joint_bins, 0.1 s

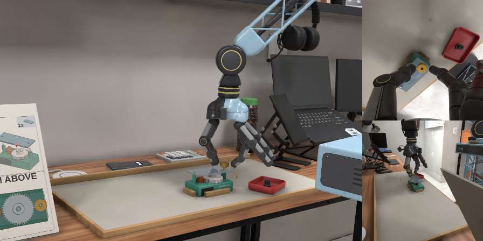R joints 49 46 54 121 -57 45 -166, 604 -66 103, -1 -1 -100, -88 -47 1, 32, tips 0 -29 176, 30 124 157, 0 27 178, -30 123 158. Torso joints 478. Base. Camera -203 962 422, 68 -71 -16, -72 -70 5

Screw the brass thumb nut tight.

128 128 128 128 128 128 129 53 128 129 128 128 128 128 128 128 128 128 128 128 128 128 128 128
